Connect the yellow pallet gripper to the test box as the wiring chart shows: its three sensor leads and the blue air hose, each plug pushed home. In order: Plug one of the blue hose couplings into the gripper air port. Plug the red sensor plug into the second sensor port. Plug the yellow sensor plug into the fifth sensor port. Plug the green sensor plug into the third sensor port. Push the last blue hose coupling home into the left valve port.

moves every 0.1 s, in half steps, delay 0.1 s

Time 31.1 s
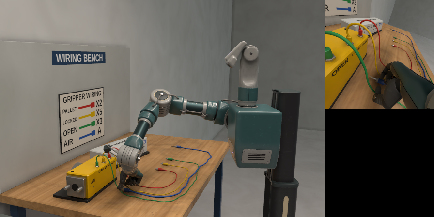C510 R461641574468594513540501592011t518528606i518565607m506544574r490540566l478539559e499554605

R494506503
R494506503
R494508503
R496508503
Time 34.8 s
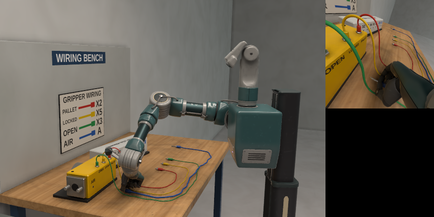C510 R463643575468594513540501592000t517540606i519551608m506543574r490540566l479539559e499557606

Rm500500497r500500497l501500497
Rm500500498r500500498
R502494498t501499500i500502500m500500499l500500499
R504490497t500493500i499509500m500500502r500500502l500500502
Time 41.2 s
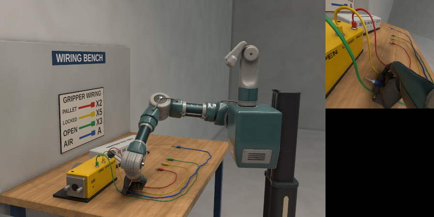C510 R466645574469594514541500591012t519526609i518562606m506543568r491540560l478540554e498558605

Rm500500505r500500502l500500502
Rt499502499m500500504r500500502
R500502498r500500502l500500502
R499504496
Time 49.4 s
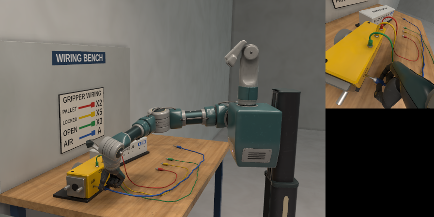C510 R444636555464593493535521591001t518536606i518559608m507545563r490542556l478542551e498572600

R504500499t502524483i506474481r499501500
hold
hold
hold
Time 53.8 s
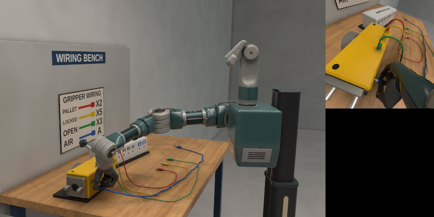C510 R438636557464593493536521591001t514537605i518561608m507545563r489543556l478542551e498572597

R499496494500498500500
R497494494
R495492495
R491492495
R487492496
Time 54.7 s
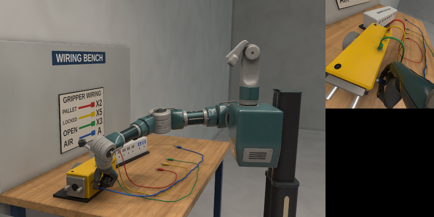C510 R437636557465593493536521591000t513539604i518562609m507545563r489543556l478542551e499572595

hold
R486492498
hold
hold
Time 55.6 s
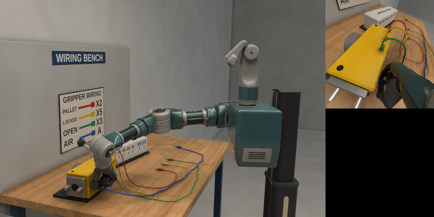C510 R436636557464593493536521591001t513538605i518563610m507545563r489543556l478542551e498572596

Rt499498500i499501499
R505498493t500497500i500500499
Rt500492502i500502499m500499502r500499501l500499501
Rt502492503i500502498m500499506r500499504l501497503
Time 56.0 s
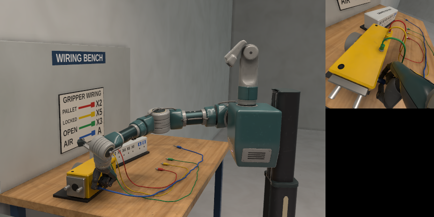C510 R436636557464593493536521591008t513533606i517568609m507544564r490542557l478541551e498572596

Rt503493502m500498507l501498505
Rt503497500i500500498m500499507r500499507l501499503
Rt502499499i500498498m500500506l500501504
Rt502499499r500499505l501499504
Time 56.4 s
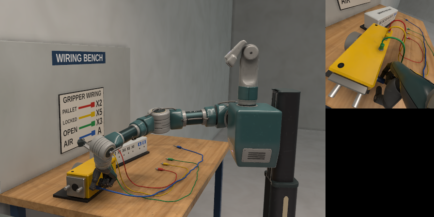C510 R436636556464593493535521591012t516528606i517569607m507543571r490541563l478540555e498572595

Rr500500502l501499504
R504498499t501500500i500498499m500500501r500500502
Ri500498500
Ri500498500
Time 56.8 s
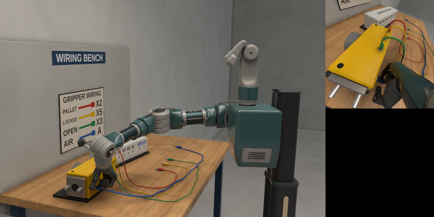C510 R437635556464593493535521591012t517528606i517568607m507543574r490541566l479539559e498572596

hold
Ri500498500
R502500500
R508492499t500498500i500501500
R516478498
R526466499i500502500
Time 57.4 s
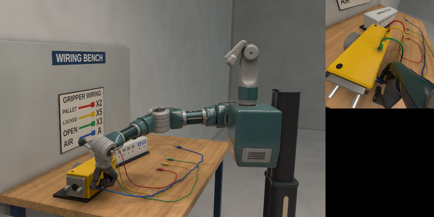C510 R439632556464593493535521591014t517527606i517568607m507543574r490541566l479539559e498570597

R532460500
R542464494i500500501
R553472487500498500500
R570482479
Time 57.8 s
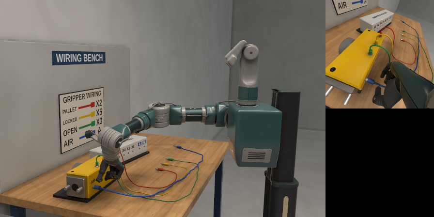C510 R447626555464593492535521591014t517526606i517569608m507543574r490541566l479539559e498566603

R585488472
R595492471502500498500
R600494477
R596496497501500496500
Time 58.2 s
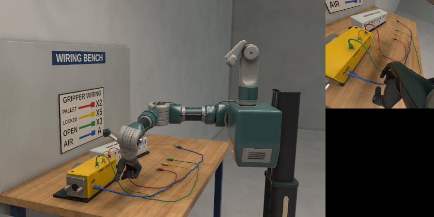C510 R469624549464593492534521592014t517526606i517568608m507543574r490541566l479539559e498566605

R590500526501500494500
R572502559503498490500
R551504582502498488500
R535506594502498488500
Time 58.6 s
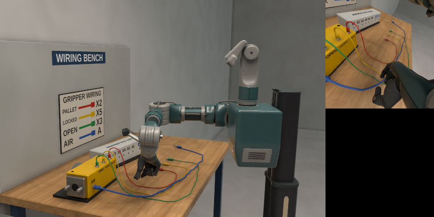C510 R482624561469595493534518592014t517526606i517568608m507543574r490541566l479539559e499567618

R527508599504498487500
R527506599504498487500
R527506597504498487500
R525506596505496489500e537380562
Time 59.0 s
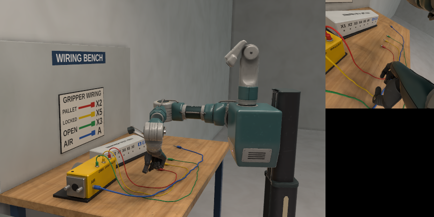C510 R488626583478597495534513593014t517526606i517568608m507543574r490541566l479539559e505567638

R525506596505496489500e544320539
R526500601505500489500
R525502600504498487500
R523506600504498487500
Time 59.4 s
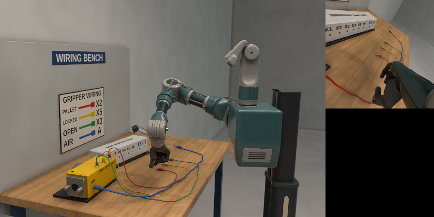C510 R494627604486599497532508594014t517526606i517568608m507543574r490541566l479539559e515545651

R523506598503498490500
R525504596505498489500
R527504595505496489500e567506566
R524506592505496489500e569516563
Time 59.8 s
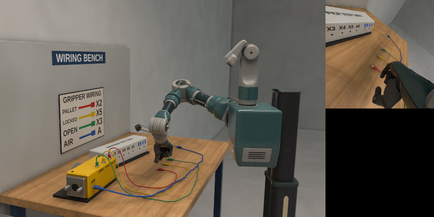C510 R500629629496600498530503595014t517526606i517568608m507543574r490541566l479539559e529547667

R523508582505498491500
R518520560503500494500
R510536533
R504542514502500498500
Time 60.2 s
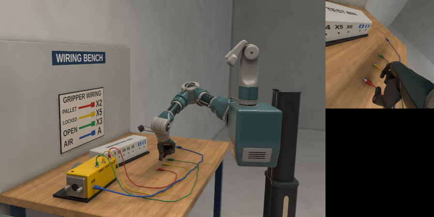C510 R504635640500600499530501596014t517526606i517568608m507543574r490541566l479539559e539552675

R500540502
R502526498
R502510498
hold
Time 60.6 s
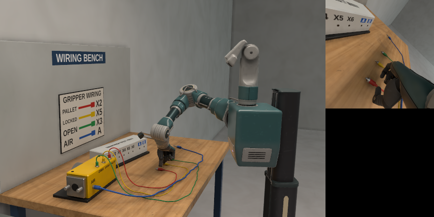C510 R504639641501600500529500596014t517526606i517568608m507543574r490541566l479539559e537554675

hold
hold
hold
R499500496
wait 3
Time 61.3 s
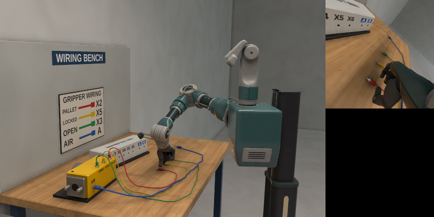C510 R503639640501600500530500596014t517526606i517568608m507543574r490541566l479539559e537554674

R502500498
R500504498
R500508498
R500510498502502502500
R500510498
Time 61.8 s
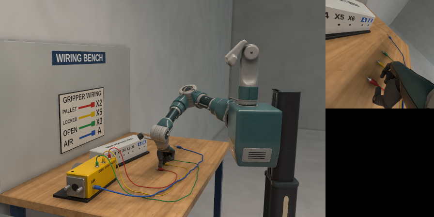C510 R503641640500600500530500595014t517526606i517568608m507543574r490541566l479539559e536555674

R500510498500502500500
R500510498
R498510498500502500500
R498510498t500501500i500498499
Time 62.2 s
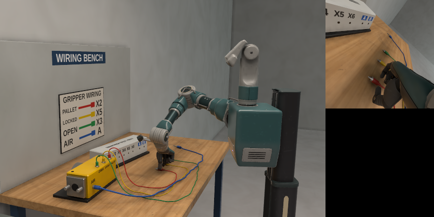C510 R503643640500600500531500595014t517526606i517568608m507543574r490541566l479539559e535556673

R500510498t500507498i501493497m500500499r500500498l500500499
R502510498t500501500i500498499m500500501r500499500l500500501
R502510498t501507498i501493498m500500499r500500498l500500499
R502510498t500498501i500502501m500500501r500500501l500500501
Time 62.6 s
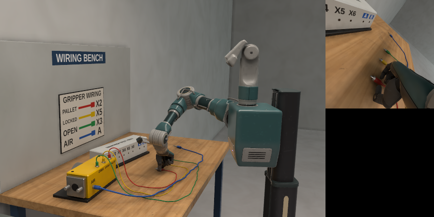C510 R502646640500600501532499595009t517530605i518564606m507543574r490540566l479539559e534557673

R502510498t500501500i500497500m500500499r500500499l501500500
R502508498t499497502i499503502m500500501r500500501
R502508498t500498501
R502498498i499503501
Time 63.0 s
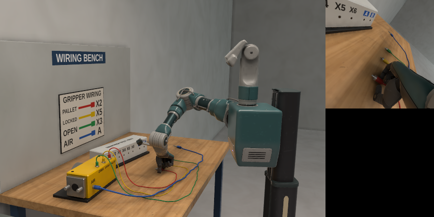C510 R502647640500600501532499595008t517530606i518563607m507543574r490540566l479539559e533558672

Rt500497501
Ri499503501
Rt500499500
hold
Ri500501501
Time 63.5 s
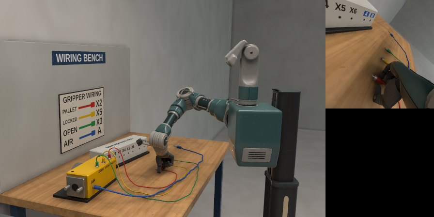C510 R502647640500600501531499595011t517528606i517566607m507543574r490540566l479539559e533558673

Rt500503500i500498501
Rt500505500i500496500
Ri500495500
Ri501495500
R502500498t500502500i500496500
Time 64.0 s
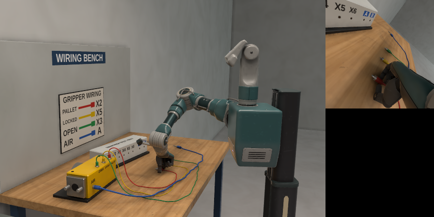C510 R502647640500600501532499595005t517532606i518561607m507543574r490540566l479539559e533558673

Ri500496500
Rt500502500i500500501
Rt501507496i502492496m500500499r500500499l500500499
Rt502517490i503484490m500500497r500500497l500500498
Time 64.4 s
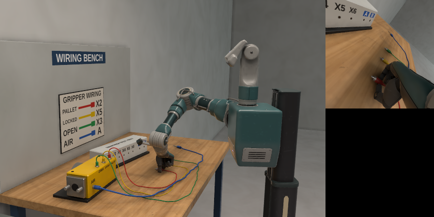C510 R502647640500600501532499595002t517534606i518559608m507543574r490540566l479539559e533558673

Rt503523484i505477483l501500497
Rm500500497r500500497
Rt504523486i504477484m500500497r500500497l501501497
Rm500500497
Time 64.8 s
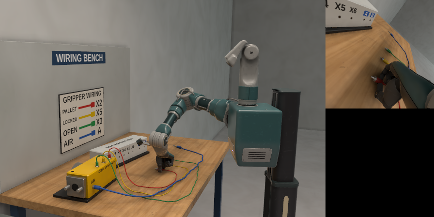C510 R502647640500600501531499595000t517537604i519558606m507543570r490540562l479539556e533558673

Rm500500497r500500497l500500498
Rm500500497r500501497l500500498
R502498498
R504484497m500500497r500501497l500501498
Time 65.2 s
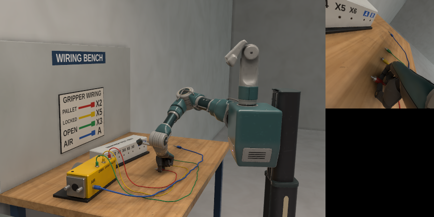C510 R502647640500600501531499595000t517537605i519558607m507543567r490541559l479540553e533558673

R502466498
R500448498498502502500
R494440497496502503500m500501498r500501499l500501499
R473450492489506506500
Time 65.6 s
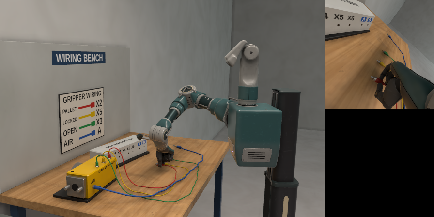C510 R501637640499600499532501595000t517537605i519558607m507544564r490541557l479541552e537554675

R450468487481512509500
R435482484475518509500i505477483m500501499r499501499l500501499
R429486483471518512500
R427488482470518514500e496500497
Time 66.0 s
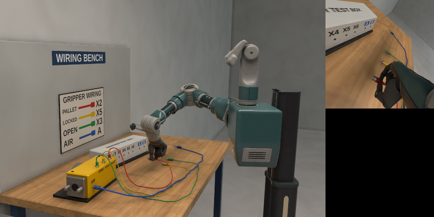C510 R486632636489597479544523587000t517537605i519558607m507545563r490542556l478542551e537553675

R427490482470520514500e491498493
R427490480470520514500
R427494482472518514500
R429508497477514511500
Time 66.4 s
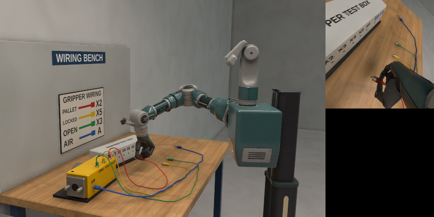C510 R471631632477590463551543574000t517537605i519558607m507545563r489543556l478542551e534554673

R431524511485508508500
R442528520493504505500
R455524522
R464512519
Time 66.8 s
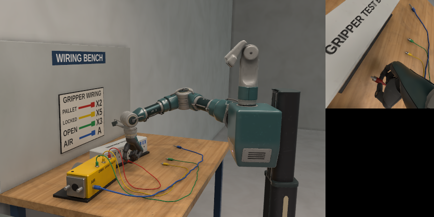C510 R457636636473587458553550569000t517537605i519558607m507545563r489543556l478542551e529558669

R472502516
R485498508
hold
hold
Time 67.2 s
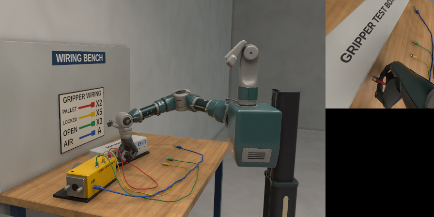C510 R453637638473587458553550569000t517537605i519558607m507545563r489543556l478542551e527559668

R502498500t505522486i505477482r500501500
R498498502
R495498505
R495498505
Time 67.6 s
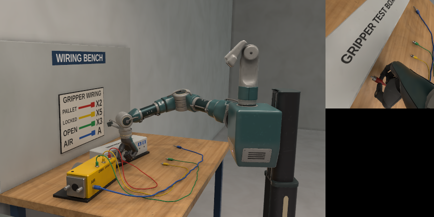C510 R452637639473587458553550569000t518536605i519558607m507545563r490543556l478542551e527559667

R495498505500502500500
R495498505
R493498507
R493498505
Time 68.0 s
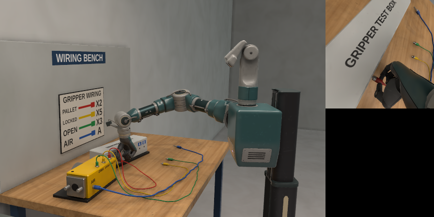C510 R450637641472587458553550568000t518536605i519558607m507545563r490543556l478542551e526559667

R492500503
R492498503
R492498503500500500500
R493498505
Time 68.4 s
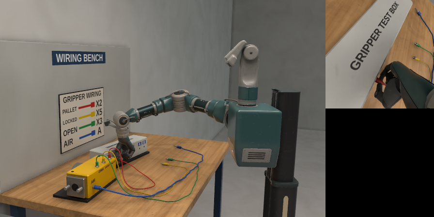C510 R448637642473587458553550568000t517536605i519558607m507545563r490543556l478542551e525560666

R491498505
R504498497
hold
hold
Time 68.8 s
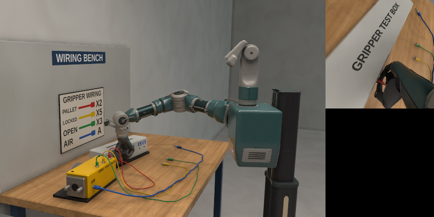C510 R448637642472587458553550568000t518536605i519558607m507545563r490543556l478542551e525560666

hold
hold
hold
R506498497
R509496495
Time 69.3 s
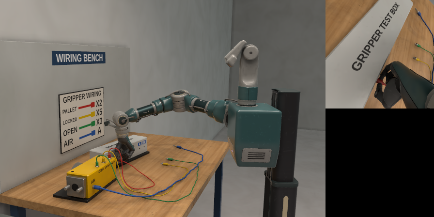C510 R448637642473587458553550568000t518536605i519558607m507545563r490543556l478542551e525560666

R511496494
R511494494
R509494493
R504496497
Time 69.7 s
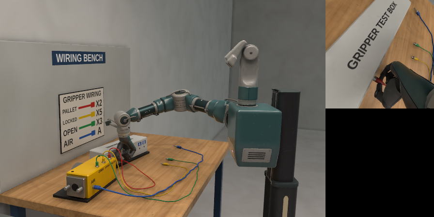C510 R450636641472587458553550568000t518536605i519558607m507545563r490543556l478542551e526559667

R496498503500500498500
R492498503
R492498503
R492498503
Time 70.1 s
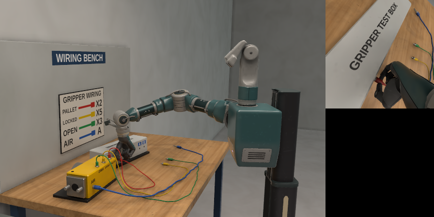C510 R449636642474587458554549568000t518536605i519558607m507545563r490543556l478542551e525560666

R490498503
R502498498
hold
hold
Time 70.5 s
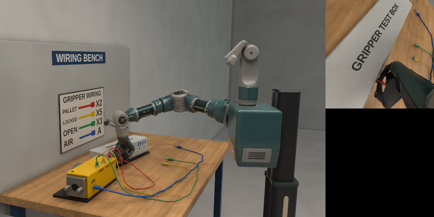C510 R449636642473587458554549568000t518536605i519558607m507545563r490543556l478542551e525560665

hold
hold
Rt505522487i506477481
hold
R504498497
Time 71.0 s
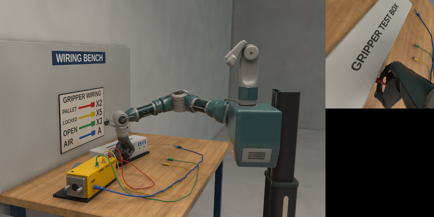C510 R449636642473587458554549568000t518536605i518558607m507545563r490543556l478542551e525560666

R507502495
R509506493
R511506492
R509504493
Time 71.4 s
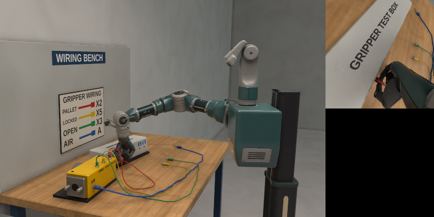C510 R450637641473587458554549568000t519536605i519557607m507545563r490543556l478542551e525560666

R502502498
R496500503
R492500503
R492500503500500502500
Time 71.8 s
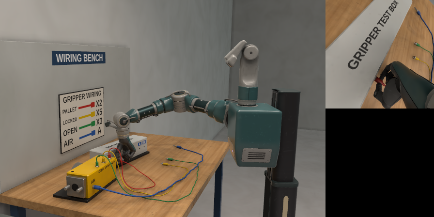C510 R449638641473587458554549568000t519536605i519557606m507545563r490543556l478542551e525560666

R492498503
R502498498500500500500
R504498497
hold
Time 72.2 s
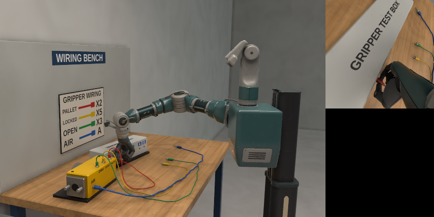C510 R449638641473587458554550568000t520536605i519557606m507545563r490543556l478542551e525561666

hold
hold
hold
hold
R504494497
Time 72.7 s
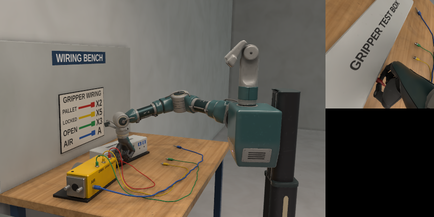C510 R449638642473587458554550568000t520536605i519557606m507545563r490543556l478542551e525561666

R507490495
R509488495500500502500
R507488495
R508488497t502522487
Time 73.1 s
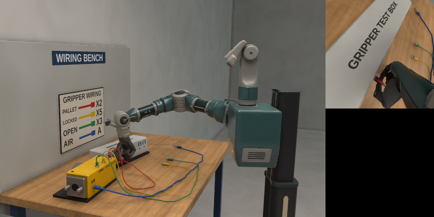C510 R450635641473586458553550568001t520536605i519557606m507545563r490543556l478542551e526560667

R502492500
R496496503
R492500501
R492500503
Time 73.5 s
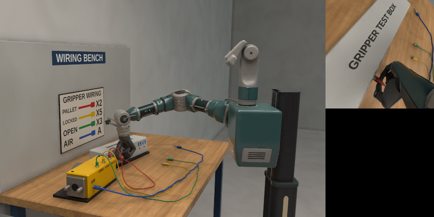C510 R449635642473586458553550568001t519536605i519557606m507545563r490543556l478542551e526559666

R492498503
R502498498500500500500
R504498497
hold
